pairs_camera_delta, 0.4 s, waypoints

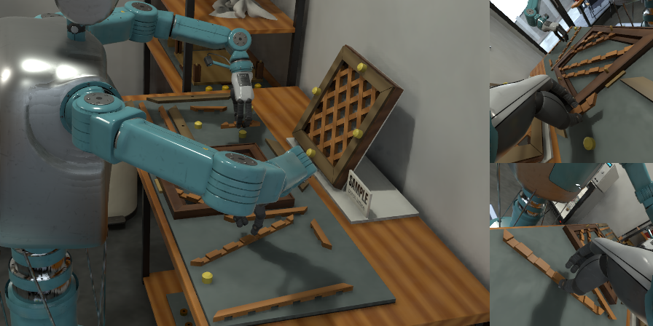R 7 139 1632, -8 87 49, -67 -41 62, 26, tips 15 26 125, 21 67 126, 4 67 126. L -15 -116 2043, -7 87 48, -31 -48 82, 11, tips 15 -32 125, 21 -57 126, 4 -59 125. Base. Camera 965, 8 -87 -48

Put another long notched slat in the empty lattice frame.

R: position x=+0 y=+2 z=+1 rotation rx=-0.2 ry=+0.1 rz=-0.1 grip=+1 thumb thumb_x=+0 thumb_y=+0 thumb_z=+0 index index_x=+0 index_y=+0 index_z=+0 middle middle_x=+0 middle_y=+0 middle_z=+0 | L: position x=+2 y=+39 z=-70 rotation rx=-2.6 ry=+28.0 rz=+15.7 grip=-11 thumb thumb_x=+2 thumb_y=-15 thumb_z=-4 index index_x=-1 index_y=+10 index_z=-3 middle middle_x=+0 middle_y=+3 middle_z=-1 | base forward=+0 left=+0 turn_left=+0.0
